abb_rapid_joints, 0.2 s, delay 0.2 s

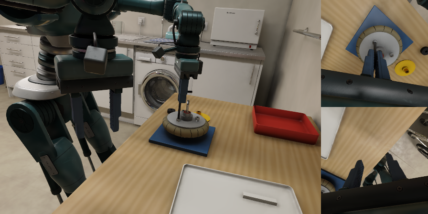R joints 72 96 -77 125 -92 85 -100, 307 -410 182, 0 0 -100, -77 -64 1, 49. L joints 86 -4 -96 75 -93 83 94, 432 -104 143, 0 -1 -100, -26 97 -1, 5. Torso joints 437. Base. Camera 463 -737 371, -14 91 -38, 98 17 6
T_ROB_R: MoveAbsJ [71.7,96.2,-77.4,125.4,-91.6,84.7,-100.0], vmax, fine, tool0;
T_ROB_R: g_MoveTo 48.7;
T_ROB_L: MoveAbsJ [85.5,-4.1,-95.9,74.7,-92.7,83.0,94.2], vmax, fine, tool0;
T_ROB_L: g_MoveTo 5.3;
Set_torso [436.9];
Set_base [0.0,0.0,0.0];

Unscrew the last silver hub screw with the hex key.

T_ROB_L: MoveAbsJ [85.1,-3.6,-95.1,75.3,-93.0,83.9,144.7], vmax, fine, tool0;
T_ROB_L: g_MoveTo 0.0;
Set_base [0.1,0.0,0.0];
